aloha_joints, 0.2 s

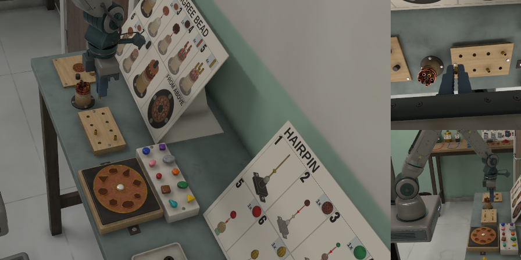R joints -16 28 6 119 -5 34 28, 467 157 91, 0 0 -100, -3 -100 0, 6. Torso joints 563. Base. Camera 105 -792 984, 41 59 -70, 88 -45 15
[-0.281, 0.481, 0.106, 2.069, -0.087, 0.594, 0.481, 0.05, 0.563, 0.000, 0.000, 0.000]

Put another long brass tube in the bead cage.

[-0.382, 0.487, 0.111, 2.017, -0.083, 0.642, 0.581, 0.06, 0.563, 0.000, 0.000, 0.000]
